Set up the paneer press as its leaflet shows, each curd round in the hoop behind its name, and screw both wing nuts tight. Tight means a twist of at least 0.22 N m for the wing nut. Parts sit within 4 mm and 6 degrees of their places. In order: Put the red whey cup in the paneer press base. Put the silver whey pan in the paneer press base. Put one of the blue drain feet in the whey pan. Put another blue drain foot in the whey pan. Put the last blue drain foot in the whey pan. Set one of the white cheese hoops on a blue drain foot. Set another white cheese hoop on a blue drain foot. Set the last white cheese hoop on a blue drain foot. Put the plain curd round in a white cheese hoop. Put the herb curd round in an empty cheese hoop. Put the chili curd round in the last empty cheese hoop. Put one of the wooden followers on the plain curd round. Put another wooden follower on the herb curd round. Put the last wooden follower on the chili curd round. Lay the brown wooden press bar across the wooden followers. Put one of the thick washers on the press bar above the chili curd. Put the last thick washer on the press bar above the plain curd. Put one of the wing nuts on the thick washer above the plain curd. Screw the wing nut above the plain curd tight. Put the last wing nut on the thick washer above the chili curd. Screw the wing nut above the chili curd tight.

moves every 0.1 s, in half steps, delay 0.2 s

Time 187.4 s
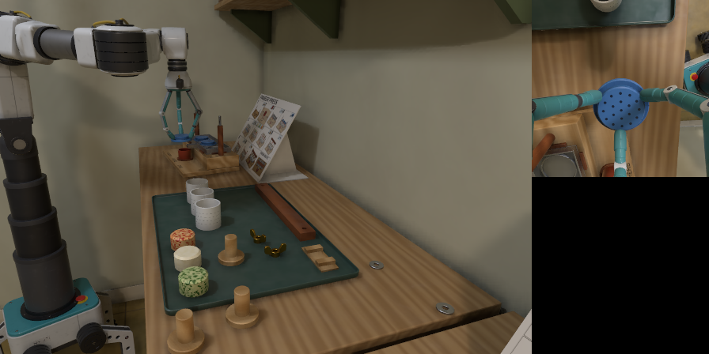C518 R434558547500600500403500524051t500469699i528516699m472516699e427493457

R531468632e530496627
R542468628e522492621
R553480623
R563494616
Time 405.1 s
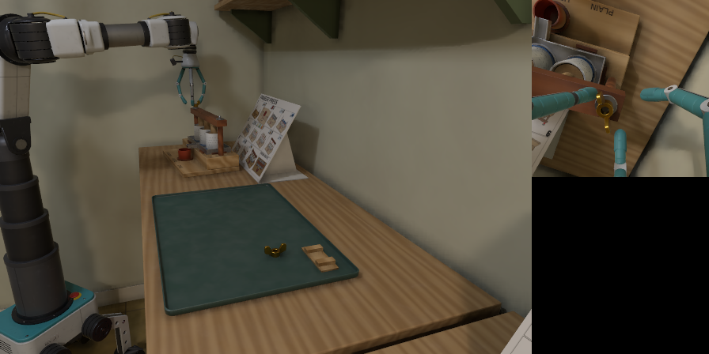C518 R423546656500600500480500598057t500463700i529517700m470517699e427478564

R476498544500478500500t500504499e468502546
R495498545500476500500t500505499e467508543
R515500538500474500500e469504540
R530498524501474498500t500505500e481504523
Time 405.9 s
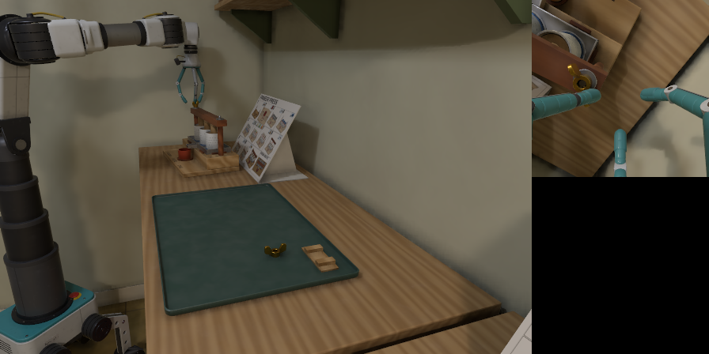C518 R423546666500600500458500591053t500469699i529517700m470517699e420477573

R493498441500474500500t500495501
R471500448500474500500t500493501
R452498461500474500500t500493501
R442498481500474500500t500494501
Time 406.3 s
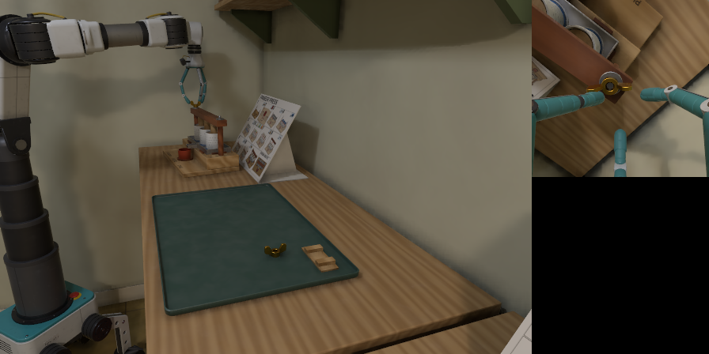C518 R427546659500600500444500583052t500471699i529517700m470517699e426478566

R439498503500474500500
R448498522498474499500
R463498538500476500500t500502499
R486498544500476500500t500504499
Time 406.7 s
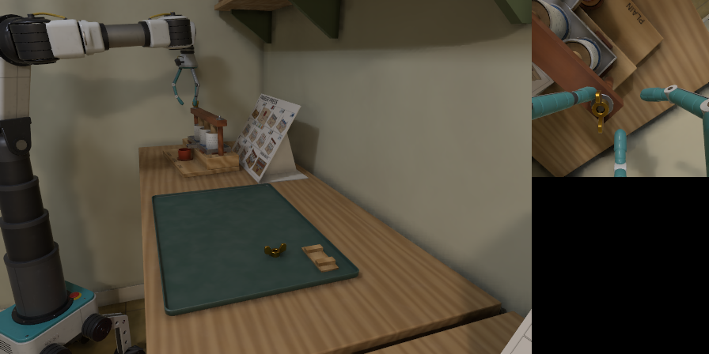C518 R419546655500600500432500573058t500462700i529517700m470517699e428478563

R507498542500476500500t500506499e473498535
R526498528500474500500t500506499
R541496512500474500500t500505499
R546498491501474498500t500504500
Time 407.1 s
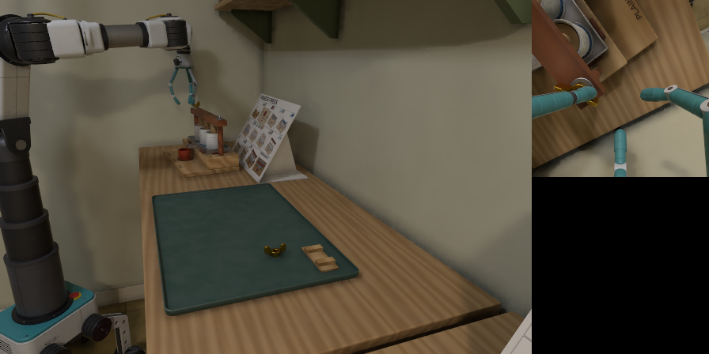C518 R416546661500600500422500563058t500462700i529517700m470517699e423479569

R542498468501474498500
R526500450501474498500t500497501
R506498440500474500500t500494501
R494498447500478500500t500493501
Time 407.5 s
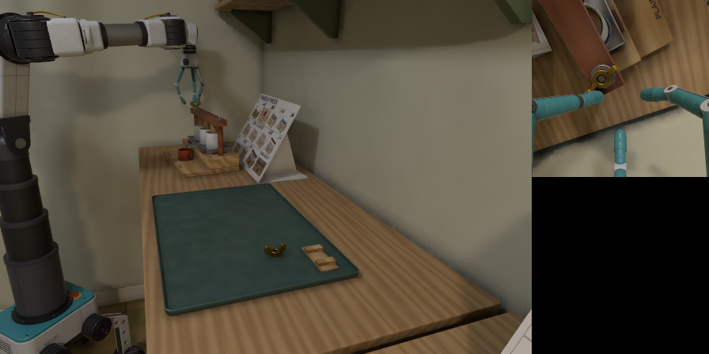C518 R422546661500600500414500550052t500472699i529517700m470517699e424478569

R490498466t500494501
R499502484
R514508498
R520510502
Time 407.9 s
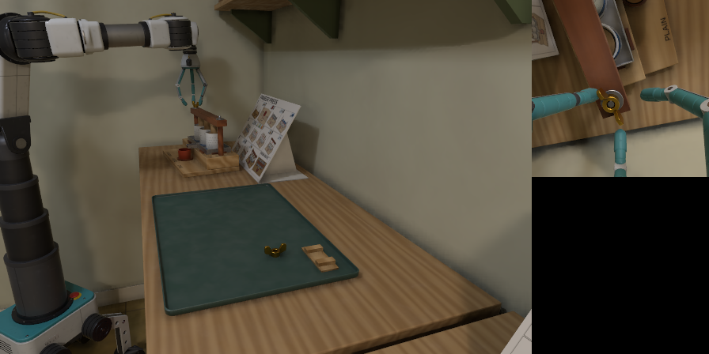C518 R424546653500600500408500539056t500465700i529517700m470517699e429479561

R516506502t500501499
Rt500502499
hold
Rt500501500
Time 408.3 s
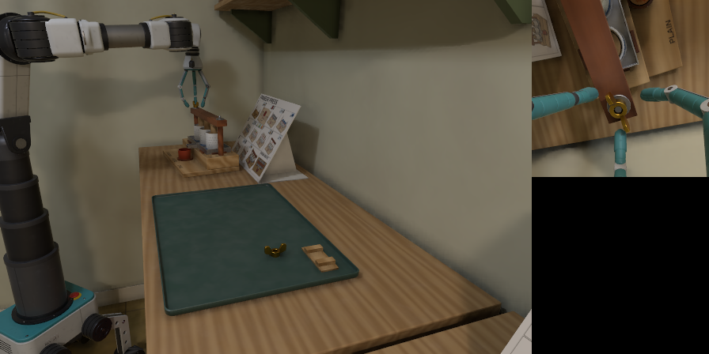C518 R426548653500600500408500538057t500464700i529517700m470517699e430480561

hold
Rt500502500i497499500m502499500
Rt500504500i496498500m504498500
Rt500504500i496498500
Rt500504500i496497500m504498500
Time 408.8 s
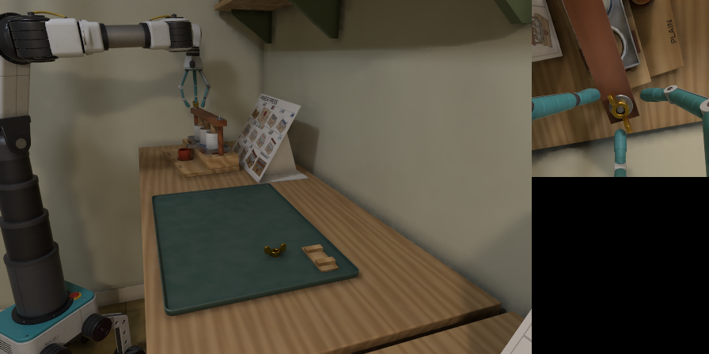C518 R427548653500600500408500538053t500467699i528516700m471517699e430480561

Rt500504500i496497500m504498500
Rt500504500i496497500m504498500
Rt500504500i496498500m504497500
Rt500504500i496498500m504497500
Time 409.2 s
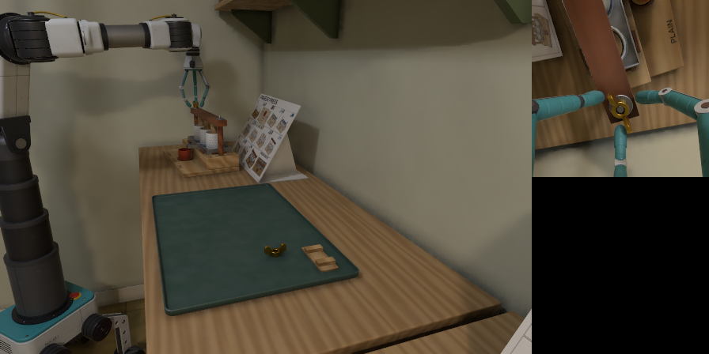C518 R427548653500600500408500538042t500472699i523513699m476514699e430480561

Rt500504500i496498500m504498500
Rt500504500i496498500m504498500
Rt500504500i496498500m504498500
Rt500504500i496498500m504498500
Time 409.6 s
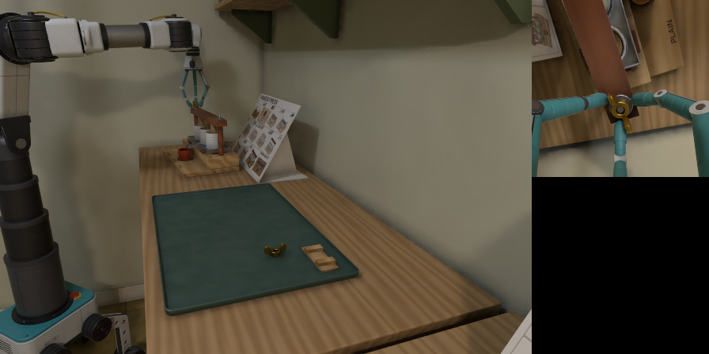C518 R427548653500600500408500538031t500477699i518510699m481511699e430480561

Rt500504500i496498500m504498500
Rt500504500i496498500m504498500
Rt500504500i496498500m504497500
Rt500504500i500500499m505497500
Rt500499500i500500499
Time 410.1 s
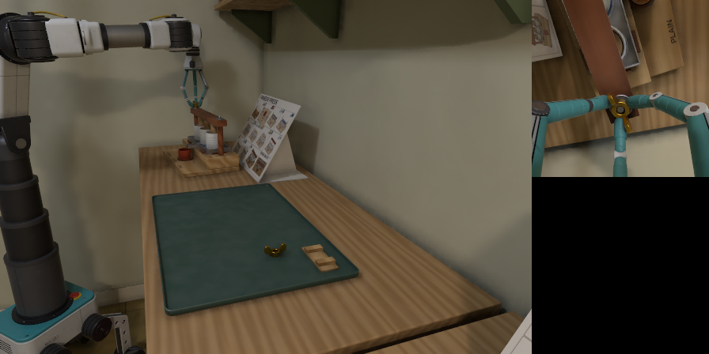C518 R427548653500600500408500538020t500484699i513508700m485508700e430480561

Rt500505498i491495497m509496497
Rt500514495i478487492m520489491
Rt500519493i474485489m525486488
R497498498500508500500i475487489
R497498498500546500500e499496502
R496496499500590500500i475488489
